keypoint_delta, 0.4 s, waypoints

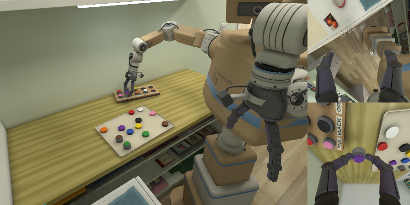R -184 566 1046, -29 94 -19, 54 0 -84, 31, tips 0 -24 145, 0 24 146. L 193 291 292, 0 100 0, -17 0 98, 126, tips 0 75 146, 0 -74 147. Base. Camera 661, -2 52 85, 100 3 0

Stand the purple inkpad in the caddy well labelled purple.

R548504645513499471507500505t500516494i500474490 L500500501500500499500500499
